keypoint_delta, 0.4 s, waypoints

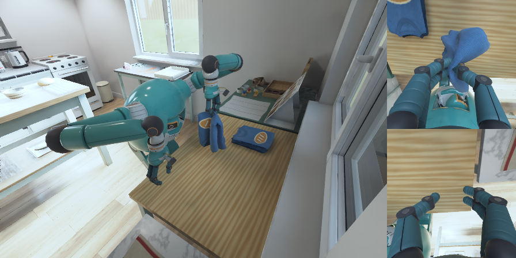R -148 549 490, 0 100 -1, -57 0 -82, 45, tips 0 -32 146, 12 30 146, -12 30 147. L 77 430 775, 7 100 1, -59 5 -81, 0, tips 0 9 146, 12 -4 147, -12 -8 147. Base. Camera 687, -3 56 83, 100 5 0

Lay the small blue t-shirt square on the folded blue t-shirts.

R500500500503500504498500496t500500500i500500500m500500500 L514482523498500491498501491t500467478i500526484m500528484
